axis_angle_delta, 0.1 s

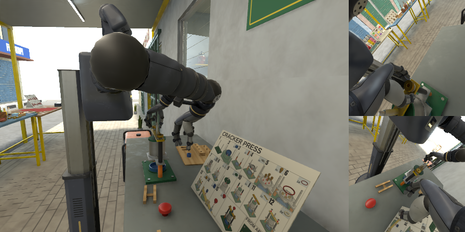R 319 -266 251, 0 0 -100, -39 92 0, 43, tips 14 18 124, 24 76 126, 6 76 125, -10 40 66, -21 39 60. L 252 116 236, 0 0 -100, 91 -42 0, 43, tips 15 -18 124, 24 -77 125, 6 -76 126, -10 -41 63, -22 -39 58. Base. Camera 162 -871 466, 20 97 -17, 98 -20 1

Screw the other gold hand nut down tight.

right position: -0.1 0.0 0.1; gripper: 4.3; thumb: 0.0 0.0 0.0; index: 0.0 0.0 0.0; middle: 0.1 0.1 0.0; ring: 0.0 0.0 0.0; little: 0.1 0.0 0.0
left position: -0.1 0.1 0.0; rotation: 0.00 0.00 1.00 26.4; gripper: 4.1; thumb: 0.0 -0.2 0.0; index: 0.0 0.3 0.0; middle: 0.0 0.2 -0.1; ring: 0.0 0.1 0.2; little: 0.0 0.1 0.1
base: 0.0 0.0 0.0
